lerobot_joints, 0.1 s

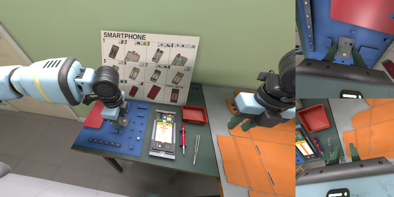R joints 149 55 -111 123 -78 82 66, 436 -242 118, 0 0 -100, -1 -100 0, 30. L joints 120 42 -96 116 84 -84 -17, 456 168 19, 0 0 -100, 100 -2 0, 49. Torso joints 310. Base. Head 9 49. Camera 221 12 445, 65 10 -75, 15 -99 0
{"right_j1.pos": 148.6, "right_j2.pos": 54.5, "right_j3.pos": -111.3, "right_j4.pos": 123.2, "right_j5.pos": -78.3, "right_j6.pos": 81.8, "right_j7.pos": 66.0, "right_grip.pos": 27, "left_j1.pos": 120.3, "left_j2.pos": 42.2, "left_j3.pos": -96.1, "left_j4.pos": 116.3, "left_j5.pos": 84.4, "left_j6.pos": -83.8, "left_j7.pos": -16.7, "left_grip.pos": 45, "t1.pos": 310.0, "forward.pos": 0.0, "left.pos": 0.0, "turn_left.pos": 0.0, "pan.pos": 8.7, "tilt.pos": 48.6}

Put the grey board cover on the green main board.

{"right_j1.pos": 148.6, "right_j2.pos": 54.5, "right_j3.pos": -111.3, "right_j4.pos": 123.2, "right_j5.pos": -78.3, "right_j6.pos": 81.8, "right_j7.pos": 66.0, "right_grip.pos": 27, "left_j1.pos": 120.4, "left_j2.pos": 42.3, "left_j3.pos": -96.0, "left_j4.pos": 116.3, "left_j5.pos": 84.6, "left_j6.pos": -83.9, "left_j7.pos": -16.7, "left_grip.pos": 42, "t1.pos": 310.0, "forward.pos": -0.1, "left.pos": 0.0, "turn_left.pos": 0.0, "pan.pos": 8.8, "tilt.pos": 48.6}
